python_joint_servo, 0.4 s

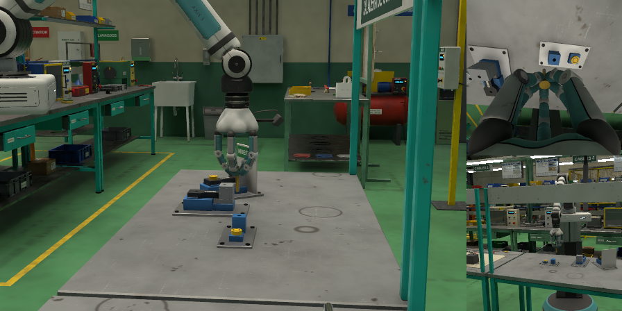R joints 14 45 98 0 37 143, 601 -130 154, 1 0 -100, -92 -40 0, 13, tips 0 -14 147, 15 -4 147, 9 12 147, -9 11 147, -13 -4 146. Torso joints 872. Base. Camera 271 -1559 432, 22 96 -16, 98 -22 0
arm.servo_j([0.236, 0.777, 1.708, -0.004, 0.648, 2.498])
arm.gripper.move(0.013)
arm.move_thumb(0.000, -0.014, 0.147)
arm.move_index(0.015, -0.004, 0.147)
arm.move_middle(0.009, 0.012, 0.147)
arm.move_ring(-0.009, 0.011, 0.147)
arm.move_little(-0.013, -0.004, 0.146)
torso.move(0.872)
base.move(0.000, 0.000, 0.000)

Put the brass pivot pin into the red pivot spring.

arm.servo_j([0.083, 0.733, 1.743, -0.001, 0.660, 2.632])
arm.gripper.move(0.000)
arm.move_thumb(0.000, 0.006, 0.135)
arm.move_index(-0.013, 0.004, 0.128)
arm.move_middle(-0.007, -0.011, 0.128)
arm.move_ring(0.009, -0.011, 0.128)
arm.move_little(0.010, 0.004, 0.129)
